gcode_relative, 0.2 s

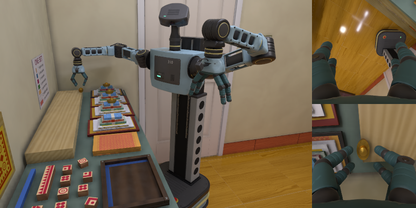R 325 -645 61, 0 0 -100, 84 -54 0, 38, tips 19 -27 131, 19 27 131, -19 27 131, -19 -27 131. L 367 434 236, 0 0 -100, 0 -100 0, 112, tips 19 66 131, 19 -66 131, -19 -66 131, -19 66 131. Base. Camera 1035 827 472, -67 -66 -34, -71 71 1

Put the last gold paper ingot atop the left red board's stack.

T1 G91 G1 X0.5 Y0.8 Z-13.6 A0.0 B0.0 C0.0 S37.8
